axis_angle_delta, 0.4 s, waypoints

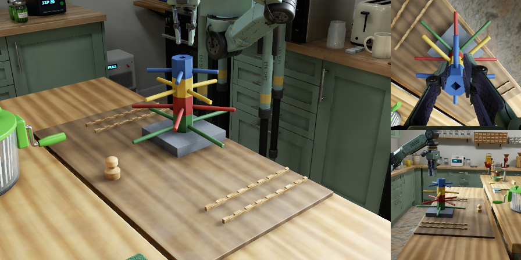R 649 27 302, 4 1 -100, -29 96 0, 23. Base. Camera 1832 561 621, -83 -35 -43, -39 92 -1

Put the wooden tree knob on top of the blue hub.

position: 0.0 0.0 0.5; rotation: 0.75 -0.65 0.13 0.1
base: 0.0 0.0 0.0
